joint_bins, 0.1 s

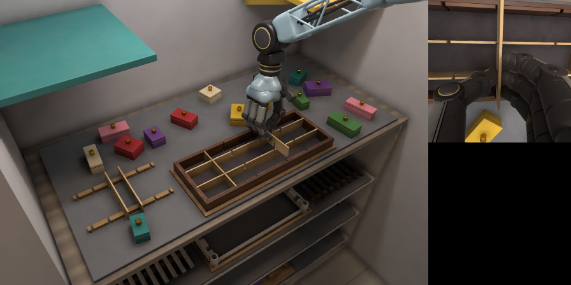R joints 26 36 17 93 -3 61 -81, 716 -130 99, -13 16 -98, 33 94 11, 0, tips 0 -12 175, 30 9 178, 0 10 177, -30 10 178. Torso joints 460. Camera 316 611 793, 46 -58 -67, -78 -63 0

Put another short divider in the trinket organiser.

128 130 128 126 128 130 128 0 128 128 128 128 128 128 128 128 128 128 128 128 128
